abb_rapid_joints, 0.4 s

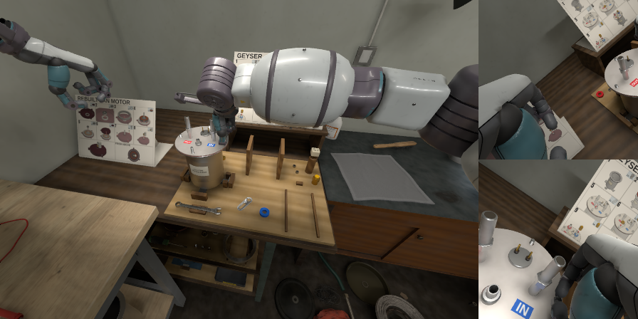R joints 124 15 -92 100 -122 86 -93, 736 161 231, 1 1 -100, 100 0 1, 2, tips 24 39 133, 28 67 135, 9 55 82. L joints 101 87 -49 109 89 -76 11, 632 514 370, 0 1 -100, -98 20 0, 16, tips 24 -33 133, 26 -83 135, 8 -55 93. Torso joints 416. Base. Head 11 40. Camera 226 16 578, 76 14 -64, 19 -98 0
T_ROB_R: MoveAbsJ [124.2,14.8,-91.9,100.0,-122.3,85.5,-92.8], vmax, fine, tool0;
T_ROB_R: g_MoveTo 1.6;
T_ROB_R: Set_thumb [23.7,39.0,133.4];
T_ROB_R: Set_index [27.6,66.8,134.6];
T_ROB_R: Set_middle [8.7,55.3,81.9];
T_ROB_L: MoveAbsJ [100.7,86.7,-48.9,109.4,89.2,-75.7,11.3], vmax, fine, tool0;
T_ROB_L: g_MoveTo 15.6;
T_ROB_L: Set_thumb [24.0,-33.0,132.9];
T_ROB_L: Set_index [25.5,-83.5,135.0];
T_ROB_L: Set_middle [8.4,-54.5,93.1];
Set_torso [416.4];
Set_base [0.0,0.0,0.0];
Set_head [10.8,39.7];

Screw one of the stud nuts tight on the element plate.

T_ROB_R: MoveAbsJ [124.1,14.7,-92.0,99.9,-122.4,85.5,-92.8], vmax, fine, tool0;
T_ROB_R: g_MoveTo 5.6;
T_ROB_R: Set_thumb [17.6,36.8,133.2];
T_ROB_R: Set_index [33.6,69.6,134.4];
T_ROB_R: Set_middle [8.7,55.2,86.6];
T_ROB_L: g_MoveTo 15.4;
T_ROB_L: Set_thumb [24.4,-33.7,132.3];
T_ROB_L: Set_index [25.7,-83.4,134.9];
T_ROB_L: Set_middle [8.3,-54.5,93.3];
